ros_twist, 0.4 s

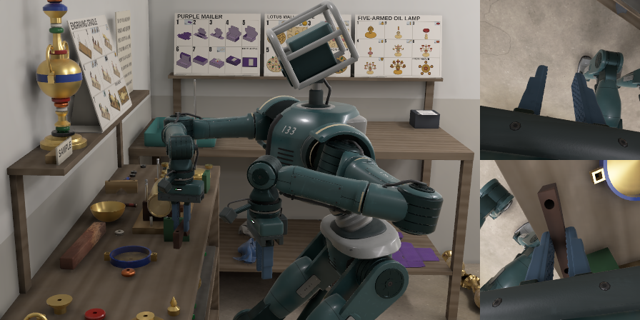R 398 34 832, 0 -1 -100, 92 -40 0, 15. L 279 401 862, -1 0 -100, 1 -100 0, 30. Base. Camera 621 1588 1420, -23 -94 -25, -97 23 1

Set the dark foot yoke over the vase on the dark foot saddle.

right_twist: {linear: {x: -0.018, y: -0.068, z: 0.108}, angular: {x: 0.00, y: -0.01, z: -0.52}}
right_gripper: {position: 0.000}
left_twist: {linear: {x: 0.000, y: 0.000, z: 0.000}, angular: {x: 0.00, y: 0.00, z: 0.00}}
left_gripper: {position: 0.030}
cmd_vel: {linear: {x: 0.000, y: 0.000}, angular: {z: 0.000}}
